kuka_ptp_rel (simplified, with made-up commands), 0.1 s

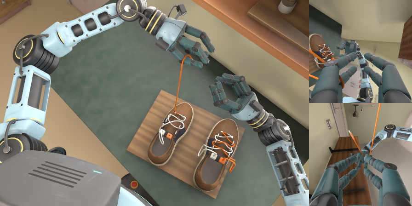R joints 49 59 -65 98 15 53 -30, 499 -105 393, 16 91 38, -98 18 0, 15, tips 18 -16 131, 19 16 131, -19 16 131, -19 -16 131. L joints 89 37 -71 90 -48 55 -44, 505 -40 478, 0 -93 -38, 0 -38 93, 15, tips 18 16 132, 19 -16 131, -19 -16 131, -19 16 131. Torso joints 778. Base. Camera 149 -127 1025, 31 23 -92, 48 -88 -6

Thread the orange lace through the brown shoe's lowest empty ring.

R: PTP_REL {A1 -0.33, A2 -1.17, A3 -0.10, A4 0.22, A5 -0.23, A6 -1.09, A7 -0.73}
R: GRIP(15.7)
L: GRIP(15.2)
